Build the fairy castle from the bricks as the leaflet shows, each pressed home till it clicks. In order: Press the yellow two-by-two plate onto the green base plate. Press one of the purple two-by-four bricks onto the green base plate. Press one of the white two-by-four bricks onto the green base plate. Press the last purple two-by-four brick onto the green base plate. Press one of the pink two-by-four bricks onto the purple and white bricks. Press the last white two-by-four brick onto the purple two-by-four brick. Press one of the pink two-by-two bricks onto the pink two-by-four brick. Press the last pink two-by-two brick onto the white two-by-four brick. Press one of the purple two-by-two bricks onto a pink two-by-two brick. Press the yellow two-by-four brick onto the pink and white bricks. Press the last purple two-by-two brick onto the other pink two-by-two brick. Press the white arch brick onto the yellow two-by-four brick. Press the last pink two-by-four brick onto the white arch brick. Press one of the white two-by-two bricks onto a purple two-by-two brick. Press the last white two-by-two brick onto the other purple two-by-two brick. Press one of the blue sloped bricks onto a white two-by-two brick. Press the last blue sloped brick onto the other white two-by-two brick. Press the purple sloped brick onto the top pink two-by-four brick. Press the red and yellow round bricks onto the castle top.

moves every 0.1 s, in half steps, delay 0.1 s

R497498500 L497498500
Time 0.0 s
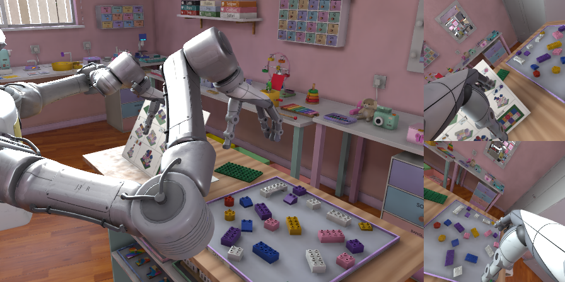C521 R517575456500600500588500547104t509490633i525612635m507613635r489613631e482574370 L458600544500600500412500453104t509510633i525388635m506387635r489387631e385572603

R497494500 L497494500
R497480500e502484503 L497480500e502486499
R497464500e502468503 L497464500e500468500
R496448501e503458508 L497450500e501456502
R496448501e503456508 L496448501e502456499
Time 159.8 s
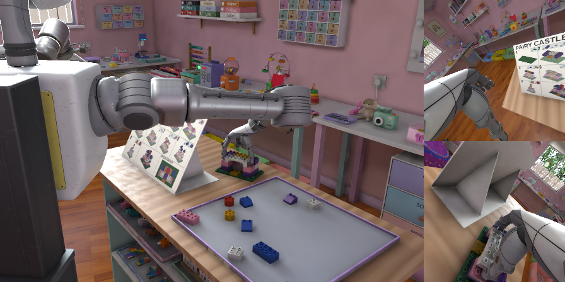C521 R521640577500600500417500556094t510496634i527607635m508607635r488546560e546565484 L381578583500600500490500401104t509510633i525388635m506387635r489387631e291549556

R499482498t499494499i499505500m499506500r500499506
R499470498r500499507
R496464498r501499506
R496470498r501499505
R499480498
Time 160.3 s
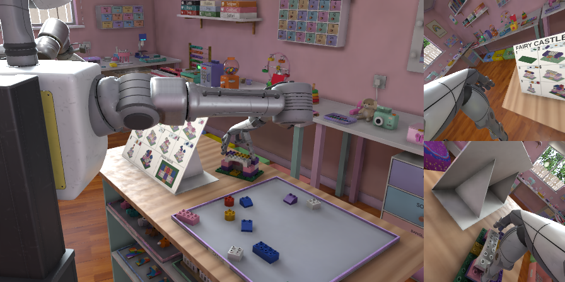C521 R521635576500600500418500557104t509490633i526611635m507613635r489545567e547562483 L381578583500600500490500401104t509510633i525388635m506387635r489387631e291549556

R499490498r500499502
hold
hold
hold
R497488490500496500500t501506501i500498500m500496500
R499478478500492500500t501509501i500495500m500493500
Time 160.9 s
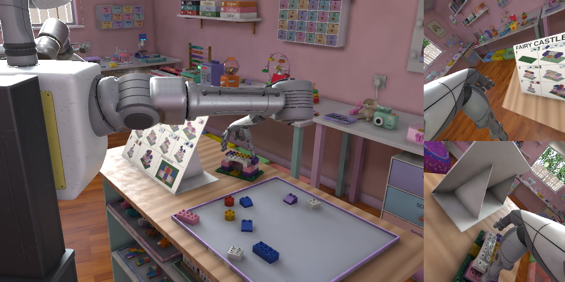C521 R521633576500600500418500557104t509489633i526611635m507613635r489543571e547560483 L381578583500600500490500401104t509510633i525388635m506387635r489387631e291549556

R499472456500482500500t502511500i500493499m500490500
R498474434500472500500t502510500i500495498m500489500
R496480418500466500500t502510500m500489500
R495488411500462500500t502510500i500496499m500489500
R491496409498460501500t502511500i500493500m500490500
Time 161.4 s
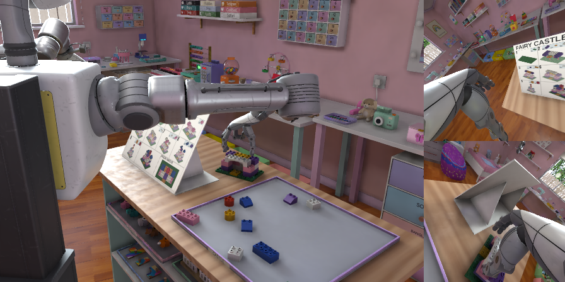C521 R521628564500600500408500540078t511505634i525600635m507599635r489543571e549554475 L381578583500600500490500401104t509510633i525388635m506387635r489387631e291549556

R488500411498460501500t501504500i500490500m500494500
R485504414498462501500t501504500i500490500m500495500
R480506415498462501500t500503500i500494500m500495500
R476508418497460500500t500499500i501500500m500499500
R471508419499460498500t500508499i500496500m500496499r500500499
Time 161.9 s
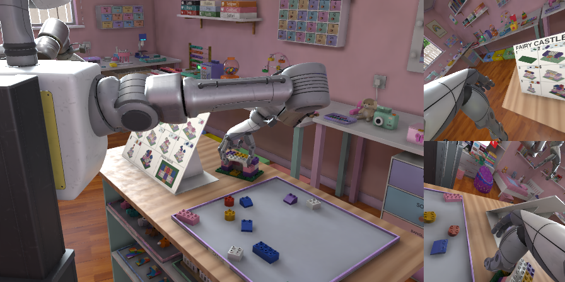C521 R518628541500600501400500506056t513515634i525588635m507587635r489543571e550547464 L381578583500600500490500401104t509510633i525388635m506387635r489387631e291549556

R466508423500460500500t500501500i500499500m500499500r500500501
R460508425498460501500t500505500i500497500m500497500r500500501
R456506428498460501500t500498500m500501500
R450508430498460501500t500498500m500501500
R445508434498460501500
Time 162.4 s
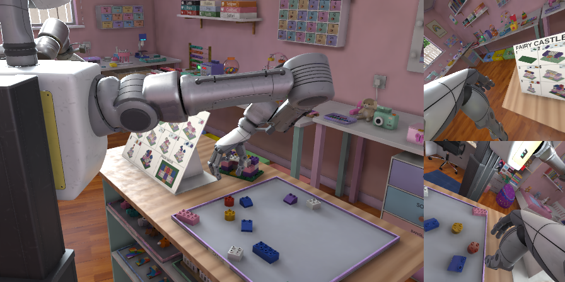C521 R509630522500600501404500471050t513519634i526585635m507584635r489543572e550542459 L381578583500600500490500401104t509510633i525388635m506387635r489387631e291549556

R440508435497460500500
R437510437499460498500
R432514441500462500500
R429520443498462501500
R432524446498464501500
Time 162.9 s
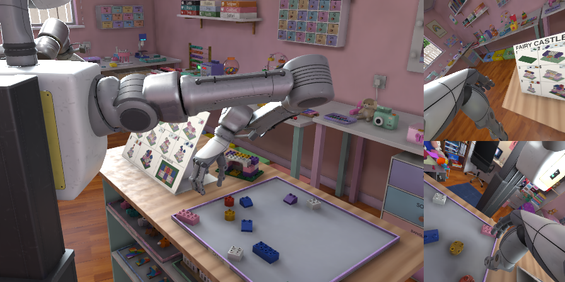C521 R494634506501600501421501439052t513516634i526585635m507585635r489543572e550544460 L381578583500600500490500401104t509510633i525388635m506387635r489387631e291549556

R439526453498468501500
R449524463498474501500
R463516475498482501500
R478510484500490500500
R490504493500496500500
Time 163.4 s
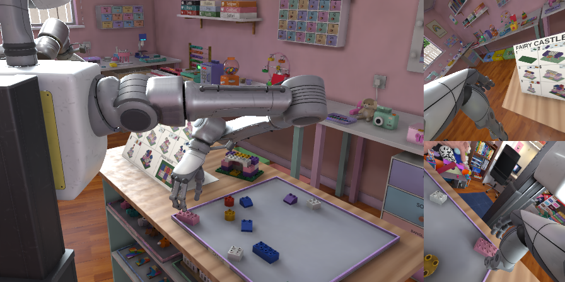C521 R480640495500600500439500421052t513516634i526585635m507585635r489543572e550557467 L381578583500600500490500401104t509510633i525388635m506387635r489387631e291549556

R495500496
hold
R498500497
hold
hold
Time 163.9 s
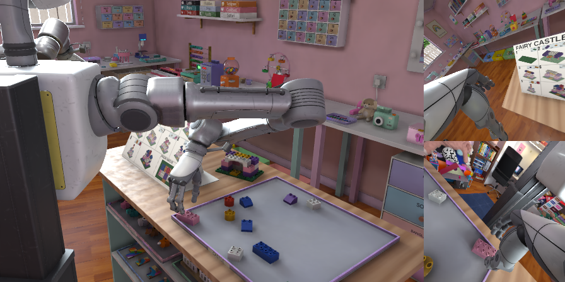C521 R479641494500600500441500419052t513516634i526585635m507585635r489543572e550558468 L381578583500600500490500401104t509510633i525388635m506387635r489387631e291549556

R497510500t500502500i500499500m500499500
R498524501t501505500i500495500m500495500
R500534500
R499536498t501504500i500495500m500495500e497520512
R498526497t501503500i500496500m500496500e497516510
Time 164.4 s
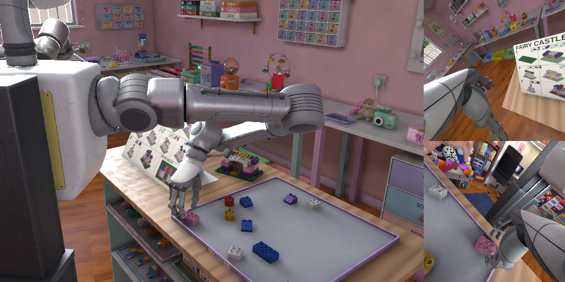C521 R479646494500600500441500420044t514521634i526581635m507581635r489543572e550561469 L381578583500600500490500401104t509510633i525388635m506387635r489387631e291549556

R499514498t500503500i500496500m500496500
R499504498t500503500i500496500m500496500
Rt500503500i500496500m500496500
Rt500503500i500496500m500496500
Rt500503500i500496500m500496500
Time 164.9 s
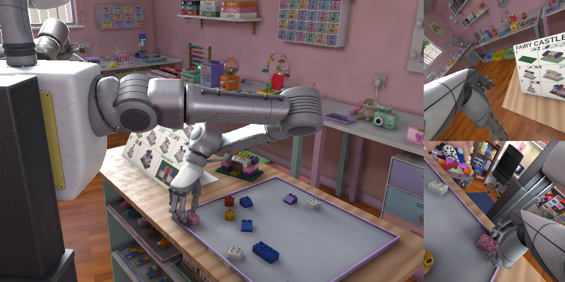C521 R479649494500600500441500420033t514525634i526574635m507575635r489543572e549563470 L381578583500600500490500401104t509510633i525388635m506387635r489387631e291549556

Rt500503500i500496500m500496500
Rt501503500i500495500m500496500
Rt500501500i500499500m500501500
R499494498t501517496i499493498m500494497r500500498
R499484498t503533489i498486495m499486494r500500497
R497474500t505543481i497479492m499480491r500500497
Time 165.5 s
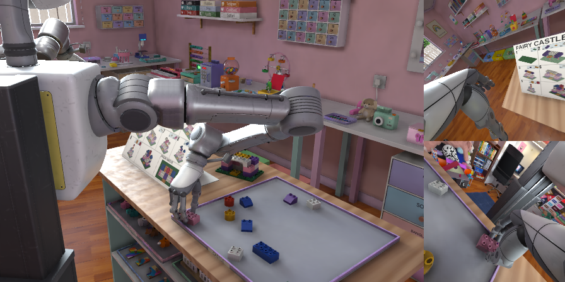C521 R479649494500600500441500420028t515527634i526571636m507572635r489543571e549563469 L381578583500600500490500401104t509510633i525388635m506387635r489387631e291549556

R497464500t505541482r500500497
R499460498t505541482i497477492m499479491r500500497
R498472497t505541482r500500497
Rt505541482r500500497
Rt505542481r500501497
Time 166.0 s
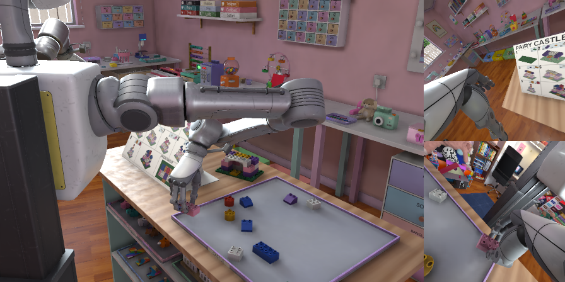C521 R479641494500600500441500420025t515529634i527570635m508571635r489543566e550558468 L381578583500600500490500401104t509510633i525388635m506387635r489387631e291549556

Rt505542481r500501497
Rt505542481r500501497
Rt505542481r500501498
R499500498t505542481
Rt505542481r500502499
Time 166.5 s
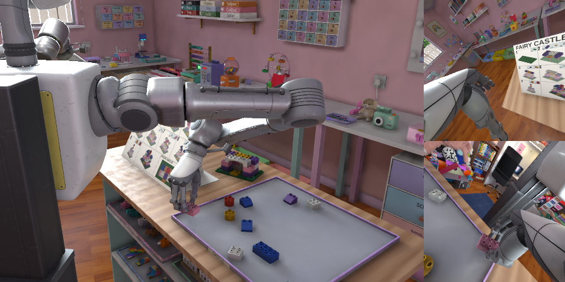C521 R479641494500600500441500420025t515529634i527570635m508571635r489545561e550558468 L381578583500600500490500401104t509510633i525388635m506387635r489387631e291549556

Rt505542481
Rt505542481
Rt505542481
Rt505542481
R502492499t505542481
R508482504500504500500t506542481
R523472517500512500500t506542481
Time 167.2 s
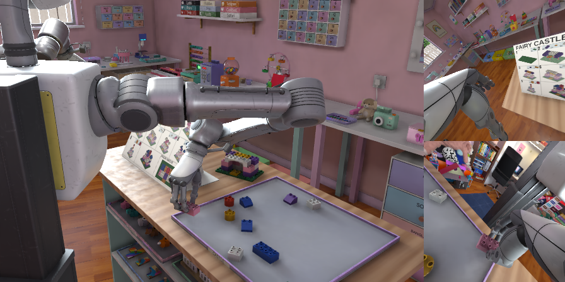C521 R479641495500600500440500420025t515529634i527570635m508571635r489547560e550558468 L381578583500600500490500401104t509510633i525388635m506387635r489387631e291549556

R543466533500524500500t506542481i495478491
R559468545500532500500t506542481
R567474552502538499500t506542481
R568480556502540499500t506542481
R568484559502540499500t506542481
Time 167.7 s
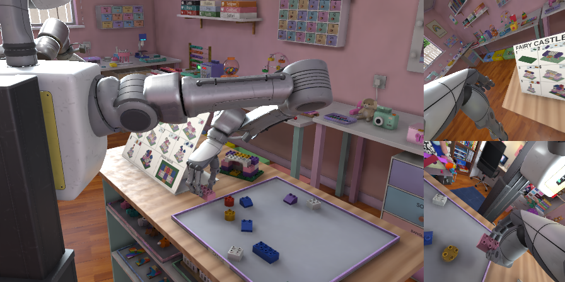C521 R493634505500600500422500438025t515529634i524570635m507570635r489547560e550546462 L381578583500600500490500401104t509510633i525388635m506387635r489387631e291549556

R564486562500540500500t506542481
R558486564502540499500t506542481
R554488564502538499500t505542481
R548488567500538497500t505542481
R542488569502540499500t505542481
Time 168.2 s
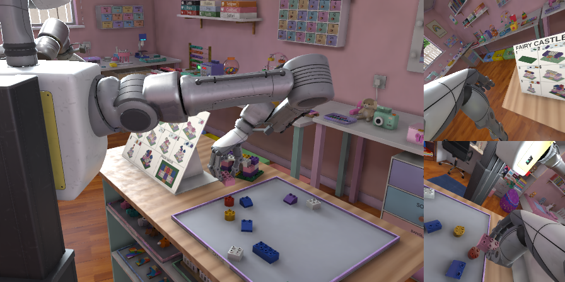C521 R509630522499600500405499469025t515529634i524570635m507570635r489547560e550543460 L381578583500600500490500401104t509510633i525388635m506387635r489387631e291549556

R537486572502540499500t505542481
R532486576502540499500t505542481
R526486578502540499500t505542481
R520488580500540497500t505542481
R516486584502540499500t505542481
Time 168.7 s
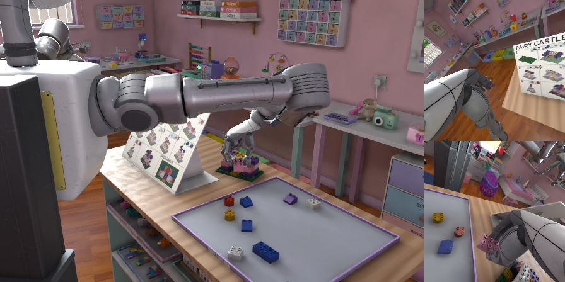C521 R519627542499600500400499505025t515529634i524570635m507570635r489547560e550548465 L381578583500600500490500401104t509510633i525388635m506387635r489387631e291549556

R512488586502540499500t505542481
R508490587502540499500t505542481
R504496588502538499500t505542481
R501502590502538499500t505542481
R498506584502536499500t505542481
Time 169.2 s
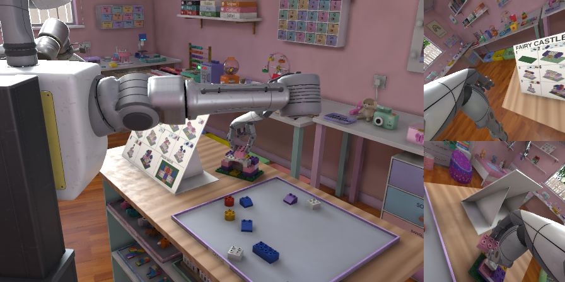C521 R523625565499600499408500540025t515529634i524570635m507570635r489547560e549555475 L381578583500600500490500401104t509510633i525388635m506387635r489387631e291549556

R498510570502530499500t505542481
R496510551502522499500t505542481
R496508531502514499500t504542481
R494504515502508499500t504542481m498480491
R495502506t504542481
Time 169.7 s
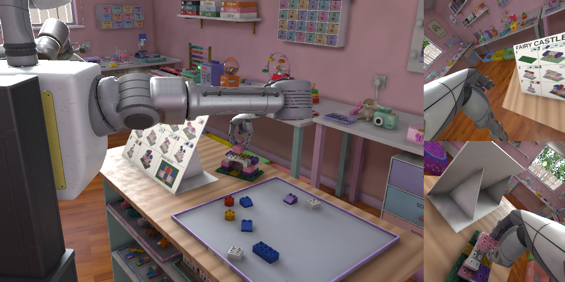C521 R523628580499600499419500558025t515529634i524570635m507570635r489547560e546560485 L381578583500600500490500401104t509510633i525388635m506387635r489387631e291549556

Rt504542481
R497498500502500499500t504542481
Rt504542481
Rt504542481
Rt504542481
R498504497500496500500t504542481
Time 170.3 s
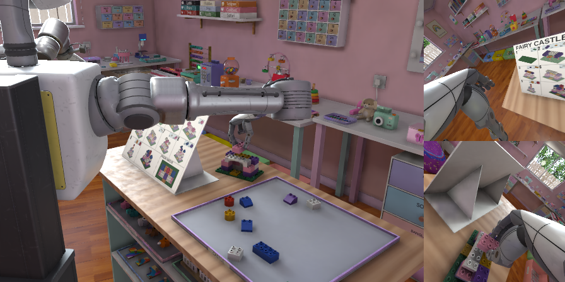C521 R523628581500600500419500559025t515529634i524570635m506570635r489547560e546561485 L381578583500600500490500401104t509510633i525388635m506387635r489387631e291549556

R496514495500490500500t503542481
R496522495500488500500t503542481
R498522497t503542481
R499518498t503542481
R496512498t503542481
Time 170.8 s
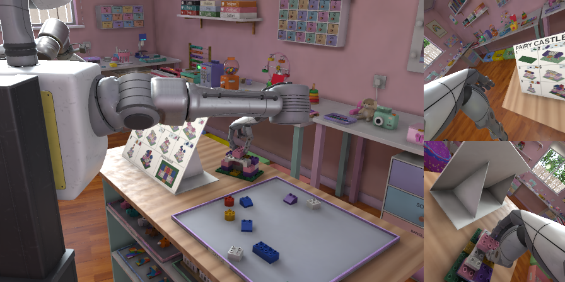C521 R523633580499600500416500554025t515529634i524570635m506570635r489547560e546564486 L381578583500600500490500401104t509510633i525388635m506387635r489387631e291549556

R496506498t503542481
Rt502542481
Rt502542481m500481492
Rt502542481
Rt502542481i499478492
R498506497t502542481
R498516497t502542481
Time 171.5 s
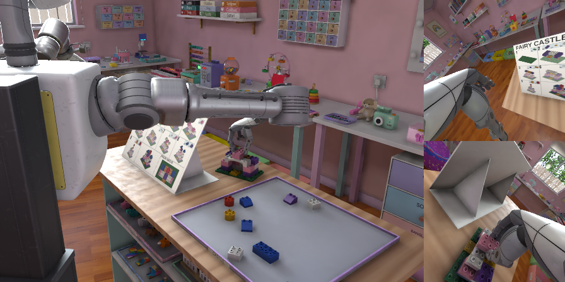C521 R522634580500600500416500554025t515529634i525570635m506570635r489547560e545565487 L381578583500600500490500401104t509510633i525388635m506387635r489387631e291549556

R498526497t502542481
R498534497t502542481
R498536497t505542481m500480491
Rt505543481
R499530496t505543481
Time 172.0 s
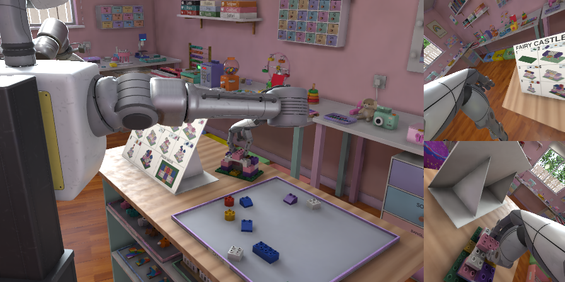C521 R522636581500600501416499555025t515528634i526569635m507569634r489547560e545566487 L380578583500600500490500401104t509510633i525388635m506387635r489387631e291549556

Rt505543481
Rt505543481
R499522496t502523493i498489497m499490496
R499506496t500501500i500499500m500499500
R499500496t500499500i500501500m500501500
R499500496
Rt500500499i500501500m500501500
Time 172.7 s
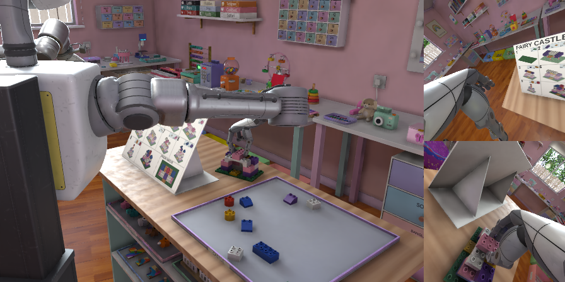C521 R522635581500600500416500554029t514526634i527571635m508571634r489547560e545565487 L381578583500600500490500401104t509510633i525388635m506387635r489387631e291549556

Ri500501500m500501500
R498492497t499496500i500505500m500505500
R498478497t499493501i500510500m500510501r500498505
R501460494t499491501i499512500m499512501r500497507
R504446489500496500500i499509500r500497507
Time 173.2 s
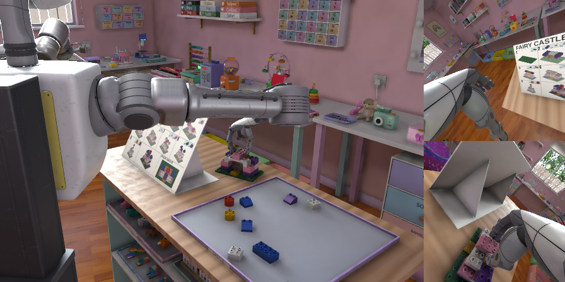C521 R523633580500600500416500554042t514521634i527579635m508579635r489545563e545564487 L381578583500600500490500401104t509510633i525388635m506387635r489387631e291549556

R518446474500488500500r500499506
R539456448500478500500t500499500
R556472428500470500500
R564486416500464500500r500500501e509480468
R568494414499462498500e504482472
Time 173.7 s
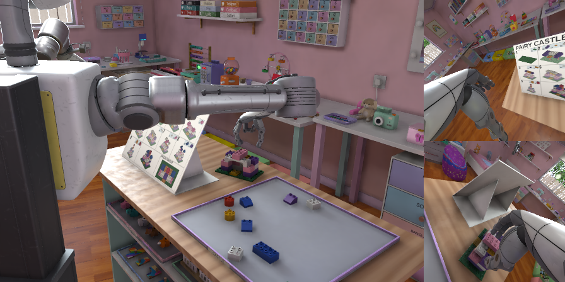C521 R532623569500600501408500539053t513516634i526585635m507585635r489543571e548557480 L381578583500600500490500401104t509510633i525388635m506387635r489387631e291549556

R568496414497462500500e504486479
R568504414497462500500
R566514412497462500500
R566522412499464498500
R568526414499464498500
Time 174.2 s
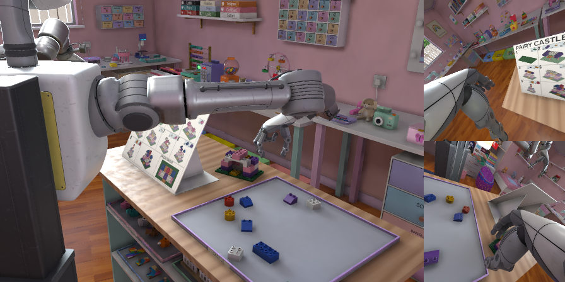C521 R550624547500600501400500505053t513516634i526585635m507585635r489543571e549553472 L381578583500600500490500401104t509510633i525388635m506387635r489387631e291549556

R568528414497462500500
R566528412497462500500
R563532417499464498500
R560538420499466498500
R554542429499470498500
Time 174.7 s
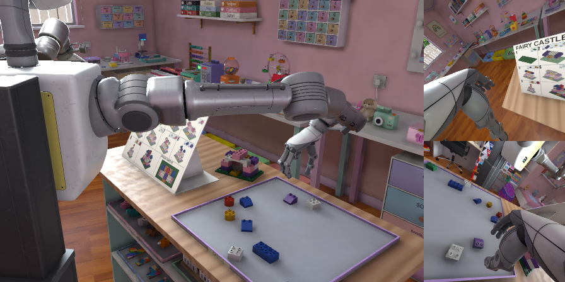C521 R567632525499600501404500473053t513516634i526585635m507585635r489543571e550554468 L381578583500600500490500401104t509510633i525388635m506387635r489387631e291549556

R544540442499476498500
R530534457499482498500
R517522472499488498500
R508510484
R502502493499498498500
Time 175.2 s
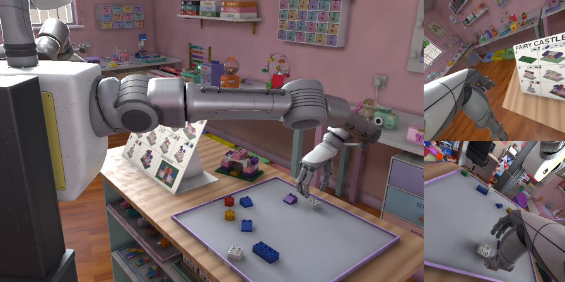C521 R577640514499600501410500457053t513516634i526585635m507585635r489543571e550558468 L381578583500600500490500401104t509510633i525388635m506387635r489387631e291549556

hold
hold
hold
R497514500t501504500i500497500m500496500
R497528500500498500500t501505500i500495500m500495500
R497536500t501505500i500495500m500495500
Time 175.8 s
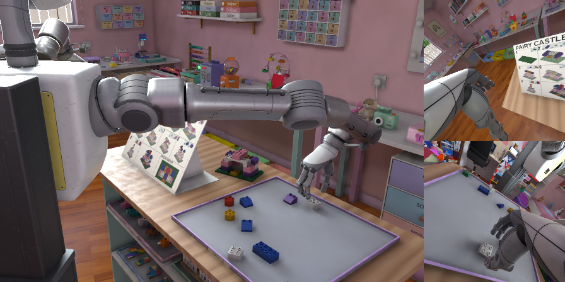C521 R577642514500600500410500457051t513517634i526585635m507584635r489543571e550560469 L381578583500600500490500401104t509510633i525388635m506387635r489387631e291549556

R499534498t501504500i500495500m500495500
R497526500t501504500i500495500m500495500
R499512498t501504500i500495500m500495500
Rt501504500i500495500m500495500
R496498498t501504500i500495500m500495500
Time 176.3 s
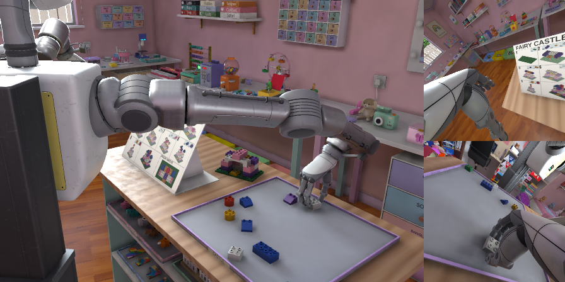C521 R577650514499600500410499456036t514524634i526576635m507575635r489543571e549565471 L381578583500600500490500401104t509510633i525388635m506387635r489387631e291549556

R496498498t501504500i500495500m500495500
Rt500499500i500495500m500495500
Rt500507498i500497499m500496498
R499498498t502525493i498490497m499489495r500500498
Rt505541484i497484494m499484492r500500497
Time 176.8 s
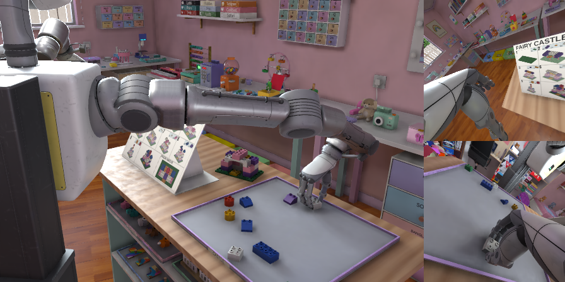C521 R577650514500600500410500456029t514525634i526570635m507570636r489543571e549565471 L381578583500600500490500401104t509510633i525388635m506387635r489387631e291549556

R499492498t505543481i497480492m499480490r500500497
R496482498t505543481i498478492m499479490r500500497
R496472498t505542481r500500497
R498462497t505542481r500500497
R499458498t505542481r500501497
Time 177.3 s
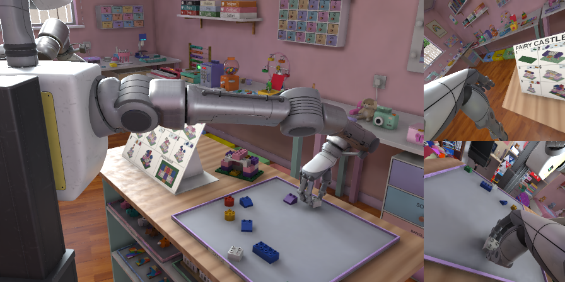C521 R577647514500600500410500456025t515529634i526570635m505570635r489543566e549563470 L381578583500600500490500401104t509510633i525388635m506387635r489387631e291549556

R496472498t505542481r500501497
Rt505542481r500501497
Rt504542481r500501497
R499498498t504542481
R497496500t504542481r500501499
